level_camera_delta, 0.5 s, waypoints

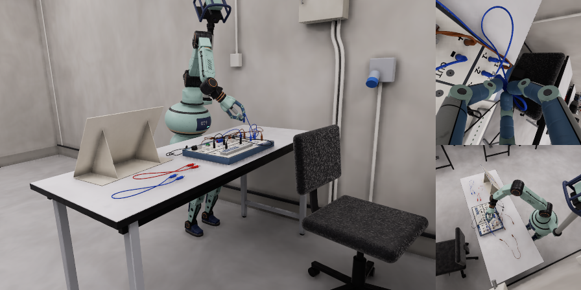R 129 253 1720, 72 69 8, 62 -58 -54, 7, tips 0 -17 147, 8 2 143, -8 2 143. Base. Camera 1174, -1 23 97, 100 3 0

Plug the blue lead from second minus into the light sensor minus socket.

R421518453454446503493t500500500i490499495m510499495 B499500500
